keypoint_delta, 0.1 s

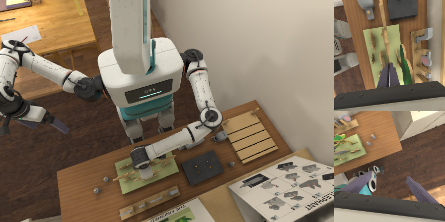R -471 688 255, 0 100 0, -99 0 14, 128. L -80 901 128, 0 100 0, 36 0 -93, 4. Base. Camera 1008, 2 90 44, 100 -3 0

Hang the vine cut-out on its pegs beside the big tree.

L500504500498500504502500496 B500500500
